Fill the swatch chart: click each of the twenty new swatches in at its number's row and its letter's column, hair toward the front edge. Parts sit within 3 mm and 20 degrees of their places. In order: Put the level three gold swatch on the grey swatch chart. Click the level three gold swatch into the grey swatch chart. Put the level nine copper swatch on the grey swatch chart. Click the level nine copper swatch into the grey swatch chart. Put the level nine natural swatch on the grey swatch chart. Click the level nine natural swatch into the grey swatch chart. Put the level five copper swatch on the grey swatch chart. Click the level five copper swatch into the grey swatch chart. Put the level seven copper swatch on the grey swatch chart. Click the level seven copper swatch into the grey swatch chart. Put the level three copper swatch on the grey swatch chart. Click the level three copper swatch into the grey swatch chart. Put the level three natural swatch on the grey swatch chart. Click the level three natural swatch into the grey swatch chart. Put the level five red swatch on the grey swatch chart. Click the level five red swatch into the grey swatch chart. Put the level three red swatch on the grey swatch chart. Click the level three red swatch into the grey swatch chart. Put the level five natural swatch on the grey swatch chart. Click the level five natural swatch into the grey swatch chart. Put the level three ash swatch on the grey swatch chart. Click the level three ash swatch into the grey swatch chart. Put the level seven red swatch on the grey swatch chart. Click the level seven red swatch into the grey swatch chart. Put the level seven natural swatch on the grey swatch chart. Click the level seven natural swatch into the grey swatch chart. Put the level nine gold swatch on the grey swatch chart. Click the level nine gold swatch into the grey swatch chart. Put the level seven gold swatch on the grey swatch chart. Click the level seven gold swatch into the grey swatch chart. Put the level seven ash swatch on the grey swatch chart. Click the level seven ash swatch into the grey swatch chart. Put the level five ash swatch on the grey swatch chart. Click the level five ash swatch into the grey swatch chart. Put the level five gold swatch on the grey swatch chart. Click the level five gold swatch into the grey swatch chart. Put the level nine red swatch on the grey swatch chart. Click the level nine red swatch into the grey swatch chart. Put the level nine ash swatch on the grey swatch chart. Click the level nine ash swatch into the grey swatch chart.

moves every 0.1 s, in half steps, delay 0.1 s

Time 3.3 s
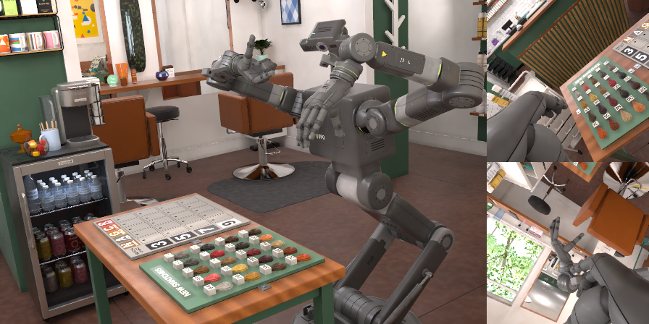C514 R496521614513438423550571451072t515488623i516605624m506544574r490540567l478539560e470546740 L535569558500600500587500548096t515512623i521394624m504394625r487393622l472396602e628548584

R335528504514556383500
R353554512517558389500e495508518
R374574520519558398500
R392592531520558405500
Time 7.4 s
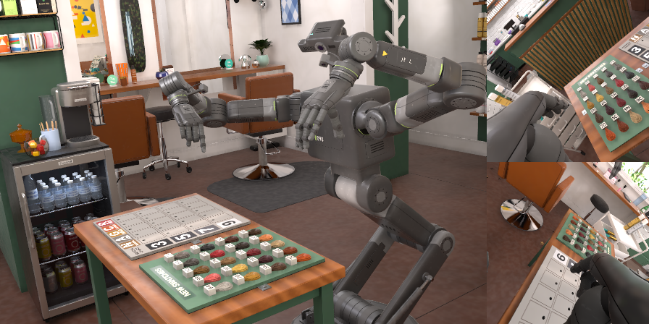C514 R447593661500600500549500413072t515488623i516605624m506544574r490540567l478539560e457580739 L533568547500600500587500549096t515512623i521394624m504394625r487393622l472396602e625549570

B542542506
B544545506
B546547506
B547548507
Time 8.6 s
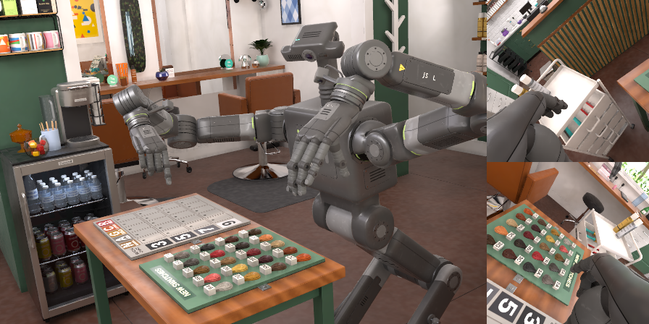C514 R431593583500600501554501416072t515488623i516605624m506544574r490540567l478539560e437580665 L523569473500600501584500554096t515512623i521394624m504394625r487393622l472396602e614548503

hold
hold
hold
hold
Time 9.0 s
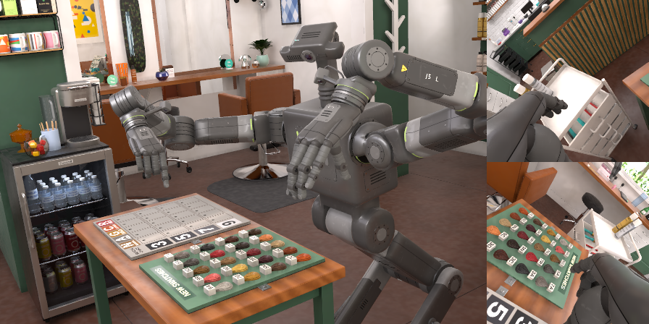C514 R431592581500600500554500416072t515488623i516605624m506544574r490540567l478539560e437580664 L523568472500600500584500554096t515512623i521394624m504394625r487393622l472396602e614548502

hold
hold
hold
hold
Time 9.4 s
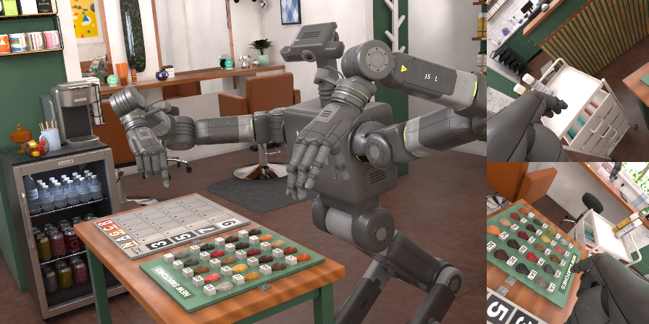C514 R430593580500600500554500416072t515488623i516605624m506544574r490540567l478539560e437580663 L523569470500600500584500554096t515512623i521394624m504394625r487393622l472396602e614548502

hold
hold
hold
E496502
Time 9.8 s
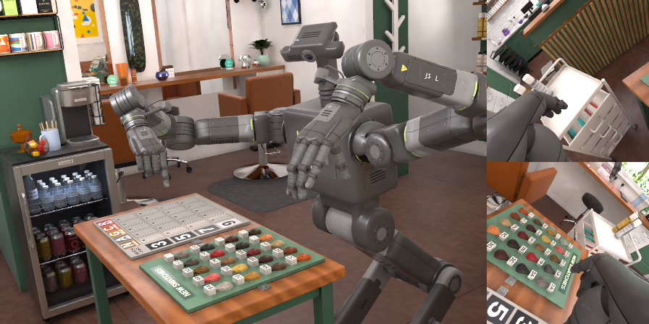C514 R430593581500600500554500416072t515488623i516605624m506544574r490540567l478539560e437580663 L523569471500600500584500554096t515512623i521394624m504394625r487393622l472396602e614548502

E476513
E445529
E417544
E405551
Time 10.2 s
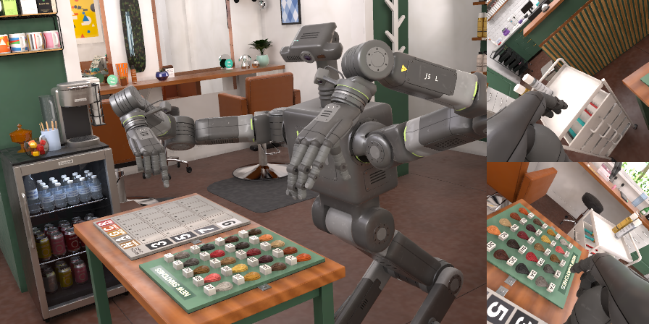C514 R430593581500600500554500416072t515488623i516605624m506544574r490540567l478539560e437580663 L523569471500600500584500554096t515512623i521394624m504394625r487393622l472396602e614548502

E416545
E445530
hold
hold
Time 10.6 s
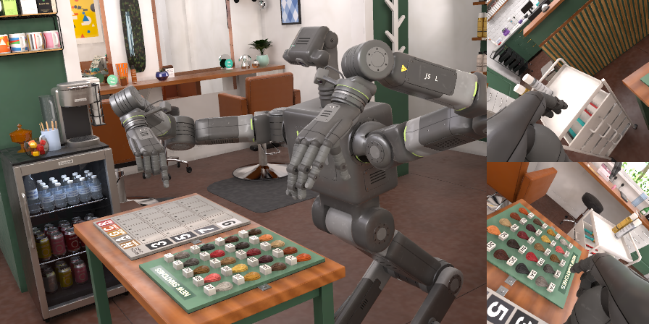C514 R430593581500600500554500416072t515488623i516605624m506544574r490540567l478539560e437580663 L523569471500600500584500554096t515512623i521394624m504394625r487393622l472396602e614548502

hold
hold
hold
hold
R515504505t500503501i500498501
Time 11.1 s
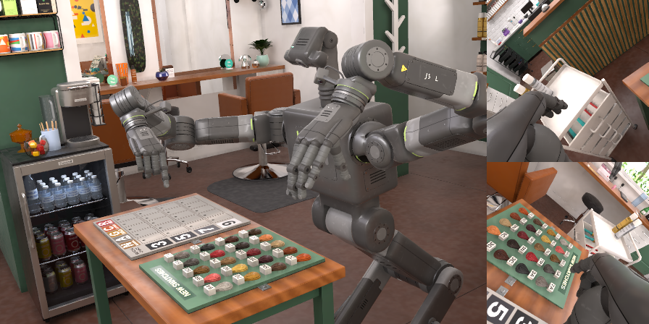C514 R430593581500600500554500416072t515488623i516605624m506544574r490540567l478539560e437580663 L523569471500600500584500554096t515512623i521394624m504394625r487393622l472396602e614549502

R532510508t500508501i499492501
R557520510t500511501i499489501
R576528512t500511501i500488501
R596540515t500512500i500487500
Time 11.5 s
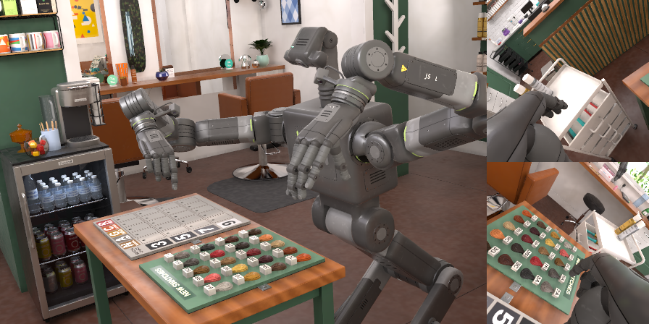C514 R440597582499600500554501416056t515498624i515594625m506544574r490540567l478539560e437584667 L523569471500600500584500554096t515512623i521394624m504394625r487393622l472396602e614549502

R612548515t500512500i500487500
R618556516t500511500i500488500e505528533
R615560517t500512500i500488500e506526527
R613568516t500511500i500489500e506530520
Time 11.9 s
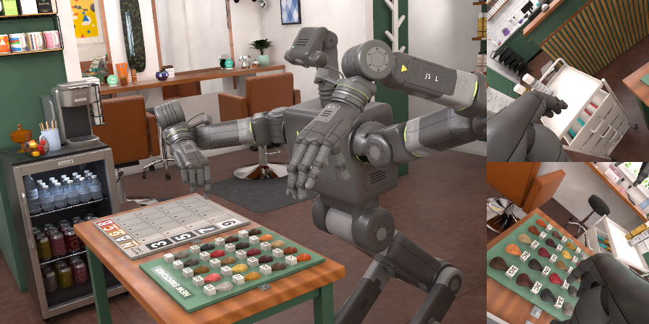C514 R463608585499600500554501416035t515512625i515579625m506544574r490540567l478539560e438590674 L523569471500600500584500554096t515512623i521394624m504394625r487393622l472396602e614549502

R603572516t500509500i500495500
R586576513t500498500
R566574510498502499500t501512498i502485497m500500499r500501498l501500498
R539560507t500501500i500498500m500500501r500500499l501500499
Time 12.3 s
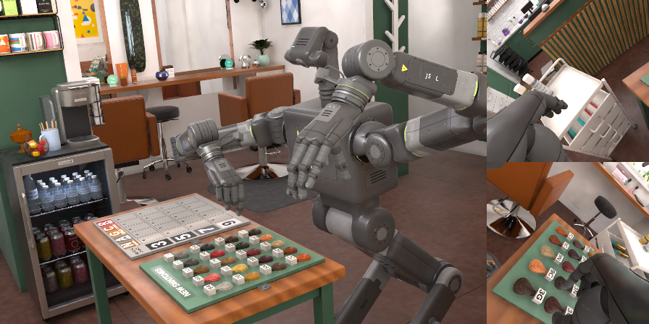C514 R481623587499600500553500415024t515518625i516571625m506544574r490540566l478539560e440597675 L523569471500600500584500554096t515512623i521394624m504394625r487393622l472396602e614548502

R519546506t500509499i500493499m500499500
R505526502t499498500i498506501m500500501r500500501
R501510503
Ri500504501
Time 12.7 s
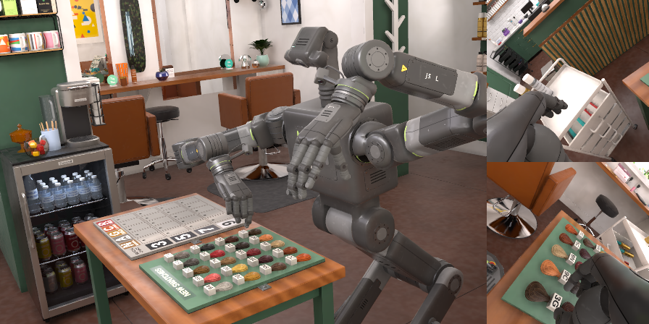C514 R483629587500600500553500415018t515523624i515569625m506544574r490540566l479539559e441601676 L523569471500600500584500554096t515512623i521394624m504394625r487393622l472396602e614548502

hold
Ri500501500
R499506502
R499522502
R499532502t500504500i500495500
